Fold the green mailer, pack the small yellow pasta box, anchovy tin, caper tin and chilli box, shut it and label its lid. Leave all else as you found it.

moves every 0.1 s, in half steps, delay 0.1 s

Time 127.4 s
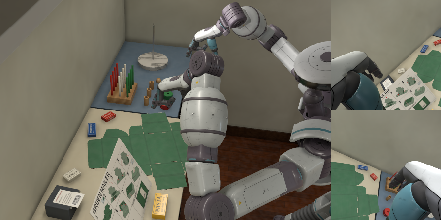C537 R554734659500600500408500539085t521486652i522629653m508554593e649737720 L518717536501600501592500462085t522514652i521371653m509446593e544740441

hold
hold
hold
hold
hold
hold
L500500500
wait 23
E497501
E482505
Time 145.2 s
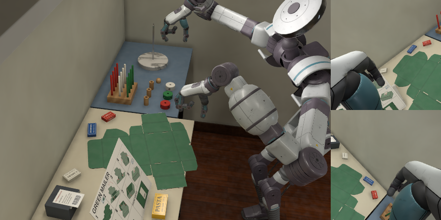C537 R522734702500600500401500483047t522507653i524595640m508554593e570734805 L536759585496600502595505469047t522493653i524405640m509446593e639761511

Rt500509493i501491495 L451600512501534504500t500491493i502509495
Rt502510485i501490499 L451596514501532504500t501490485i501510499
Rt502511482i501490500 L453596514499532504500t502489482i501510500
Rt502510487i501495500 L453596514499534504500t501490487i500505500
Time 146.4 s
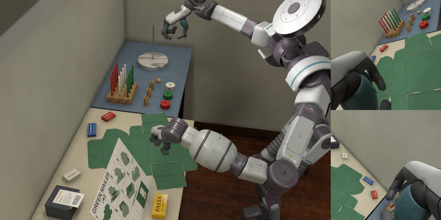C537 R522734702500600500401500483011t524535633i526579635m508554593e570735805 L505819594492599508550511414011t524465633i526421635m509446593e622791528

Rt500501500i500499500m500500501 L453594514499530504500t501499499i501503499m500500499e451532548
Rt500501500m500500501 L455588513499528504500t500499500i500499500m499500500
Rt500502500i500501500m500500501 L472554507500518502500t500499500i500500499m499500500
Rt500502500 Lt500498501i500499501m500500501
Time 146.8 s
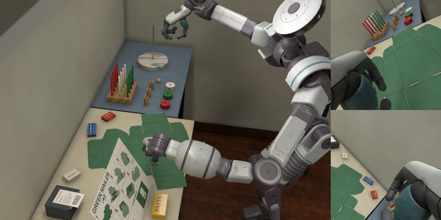C537 R521734702500600500401500483009t524536633i526578635m508554593e570735805 L496836597492599510533513406010t524464633i526422635m508446593e613797538

hold
hold
hold
hold
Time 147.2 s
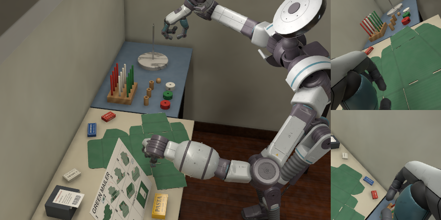C537 R522734702500600500401500483008t524538633i526578635m508554593e570735805 L497836596491599510533512406008t524462634i527422636m508446593e613797538

L498502500
R498502500 L498502500
hold
hold
hold
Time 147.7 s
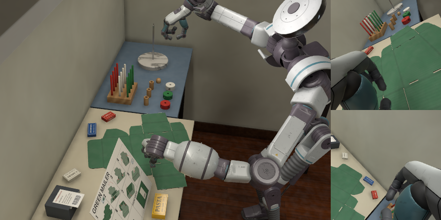C537 R522734702500600500401500483008t524538633i526578635m508554593e570735805 L496836596491599510533512406008t524462634i527422636m508446593e613797538

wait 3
R500502498496498497500
R503504496495498495500e507496507
R503508494493496495500
R505508493491496492500e513496517
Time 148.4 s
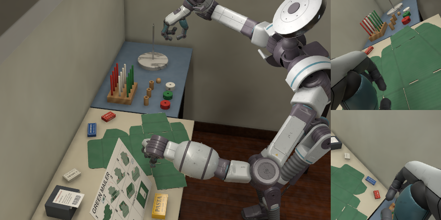C537 R522735701503600497402502482008t524538633i526578635m508554593e571735806 L496836596491599510533512406008t524462634i527422636m508446593e613796538

R505510493488496490500e515496517
R508508491486494487500e519496521
R510510488482494487500e519498520
R513512484478494484500e521502522
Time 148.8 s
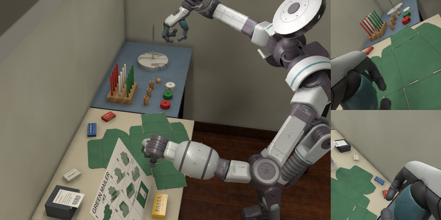C537 R524737698512599487403508477008t524538633i526578635m508554593e574734810 L496836596491599510533512406008t524462634i527422636m508446593e613797538

R515510482477494482500e522502524
R518508479473494479500e521500520
R521506473472494477500e521504522
R526502468468496474500e517506517
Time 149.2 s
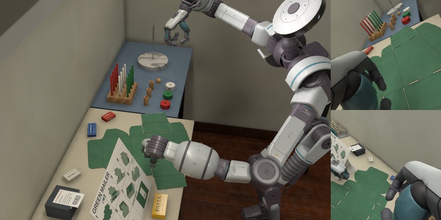C537 R529738693526592471406518471008t524538633i526578635m508554593e578734814 L496836596491599510533512406008t524462634i527422636m508446593e613797538

R529502460467496470500e514508515
R530496456463496467500e510510510
R531492453462498463500e507512507
R531488453462500459500e503514505 L500502500
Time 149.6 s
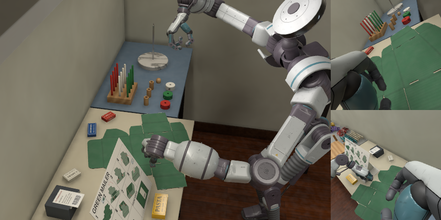C537 R536737683547573451413531462008t524538633i526578635m508554593e580735816 L496836596491599510533512406008t524462634i527422636m508446593e613797538

R529480450461500457500e502512502
R525472450459502454500e500512500
R518468452460504450500e498518500
R507464457459506446500e496518497
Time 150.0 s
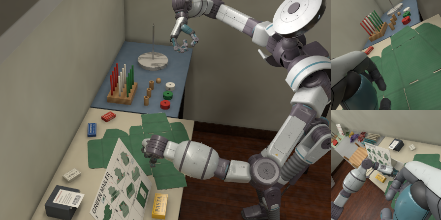C537 R542730672565539434425546453008t524538633i526578635m508554593e580738816 L496836596491599510533512406008t524462634i527422636m508446593e613796538

R495460461459510442500e494522497
R481456466460512440500e494524497
R468456474460514436500e496520497
R453458480463518435500e496518497
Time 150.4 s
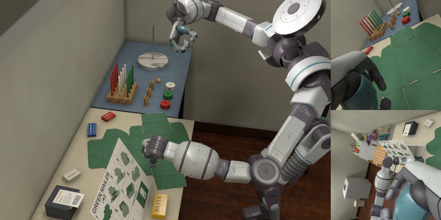C537 R539719664565490425443559443008t524538633i526578635m508554593e579742815 L496836596491599510533512406008t524462634i527422636m508446593e613797538

R437468487465522433500e496524497
R422480495466524429500e498524498
R409490500468524427500e498520498
R399506507470526426500e498520498
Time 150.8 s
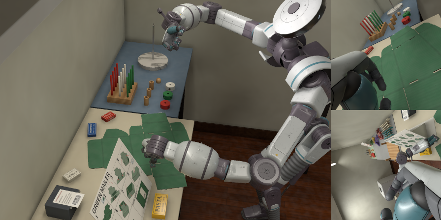C537 R523712663536446424465567435008t524538633i526578635m508554593e578745814 L496835596491599510533512406008t524462634i527422636m508446593e613796538

R390528513473528424500e498524498
R385544519477530423500e498522498
R384566523481530422500e498522498
R386586527483530422500e498522498
